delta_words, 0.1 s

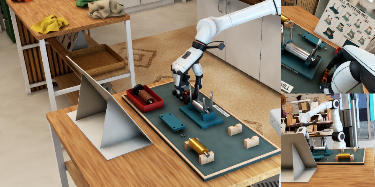R 135 939 1775, 4 99 -10, -91 0 -42, 27, tips 21 32 176, 21 99 178, 9 61 100, -14 57 89, -30 57 80. Camera 994, -4 46 89, 100 8 0

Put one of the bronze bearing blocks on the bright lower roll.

R right 0 close 15t501520496i502481495m500500496r500501496l501501498
